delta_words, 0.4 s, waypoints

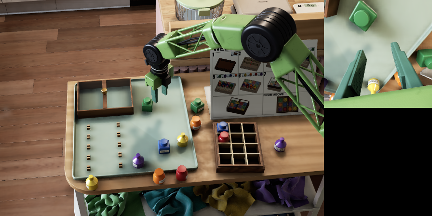R -8 1344 1344, 0 100 0, 67 0 74, 45. Base. Camera 1436, 0 72 69, 100 0 0

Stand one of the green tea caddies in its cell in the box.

R left 49 down 19 away 23 tipaway 0 B500500500
